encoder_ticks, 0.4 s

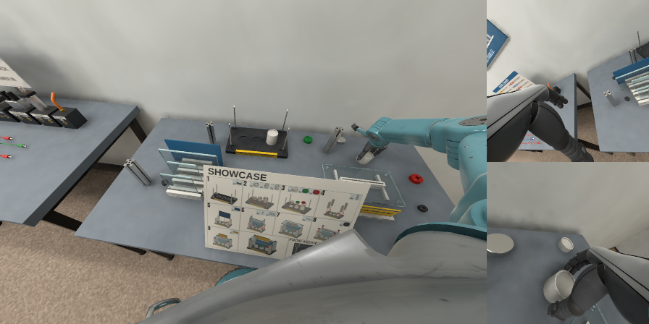R joints 73 69 -111 53 63 -47 99, 391 -727 819, 0 0 -100, 3 -100 0, 69, tips 15 4 124, 24 89 126, 6 89 126. L joints 68 70 -19 118 78 -105 34, 423 377 1213, 0 0 -100, -100 0 0, 96, tips 15 12 123, 21 -106 124, 4 -106 125. Torso joints 340. Base. Head -20 52. Camera 128 -26 1389, 58 -21 -79, -34 -94 0
2878,2834,783,2649,2764,1517,3179,69,15,4,124,24,89,126,6,89,126,2819,2845,1837,3393,2930,853,2436,96,15,12,123,21,-106,124,4,-106,125,340,0,0,2048,1822,2639

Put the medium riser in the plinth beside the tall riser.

2879,2835,783,2651,2763,1517,3180,58,15,10,124,24,85,126,6,84,126,2818,2846,1837,3393,2930,853,2436,96,15,12,123,21,-106,124,4,-106,125,340,0,0,2048,1822,2639
